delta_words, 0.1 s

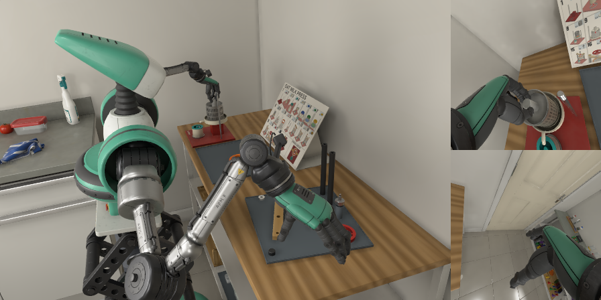R 126 490 558, -1 100 0, 92 0 -40, 96, tips 15 -12 123, 21 106 124, 4 106 125, -13 107 122, -28 104 102. L -112 613 1836, 2 100 -1, -70 0 -71, 17, tips 15 -30 124, 21 -63 126, 4 -62 125, -13 -57 122, -28 -59 109. Base. Camera 816, -4 44 90, 100 8 0

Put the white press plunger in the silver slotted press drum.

R right 0 L left 1 down 5 close 15t501488497i500509497m500504499r500500500
